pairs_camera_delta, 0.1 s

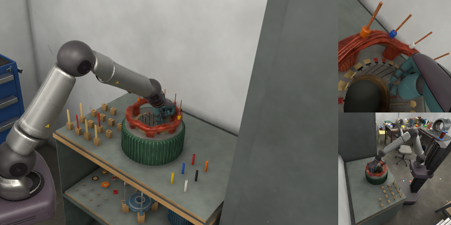R -34 34 1487, -3 84 54, 44 -48 76, 0, tips 15 37 124, 16 56 126, 6 44 75, -10 40 66, -21 39 59. Base. Camera 951, 7 -84 -54

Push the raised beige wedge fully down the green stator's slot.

position x=-4 y=-20 z=-15 rotation rx=-1.1 ry=-0.5 rz=+1.2 thumb thumb_x=+0 thumb_y=+0 thumb_z=+0 index index_x=+0 index_y=+0 index_z=+0 middle middle_x=+0 middle_y=+0 middle_z=+2 ring ring_x=+0 ring_y=+0 ring_z=+1 little little_x=+0 little_y=+0 little_z=+0
